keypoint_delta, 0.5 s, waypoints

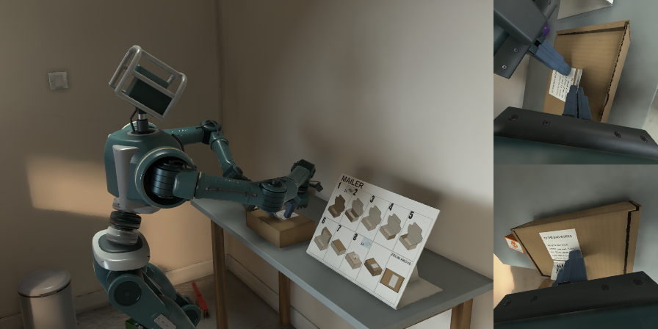R 130 730 1775, -28 92 28, 46 38 -80, 0. L 72 725 1783, 67 74 8, -66 65 -38, 0. Base. Camera 811, -1 29 96, 100 3 0

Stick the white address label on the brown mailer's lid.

R500505500498498504502501496 L500500500491509495510491505 B500500500
